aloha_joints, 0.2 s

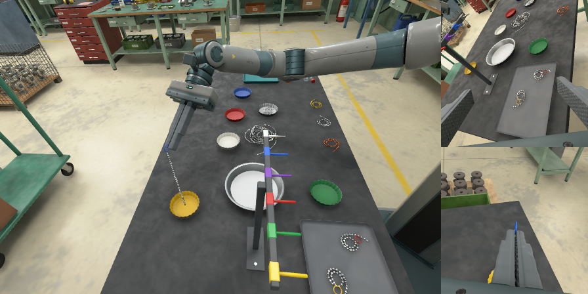R joints 42 63 -17 79 -92 61 -28, 745 -576 270, 76 33 -56, 40 -92 0, 2. L joints 48 40 -33 113 -73 76 -66, 532 74 273, -8 -87 -49, -86 31 -41, 128. Torso joints 719. Camera 878 -158 646, -41 -60 -69, -79 61 -7
[0.839, 0.697, -0.584, 1.970, -1.280, 1.327, -1.148, 1.00, 0.730, 1.100, -0.290, 1.383, -1.612, 1.069, -0.485, 0.01, 0.719]

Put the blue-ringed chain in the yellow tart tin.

[0.839, 0.696, -0.585, 1.970, -1.280, 1.327, -1.148, 1.00, 0.692, 1.095, -0.284, 1.380, -1.608, 1.039, -0.503, 0.00, 0.719]
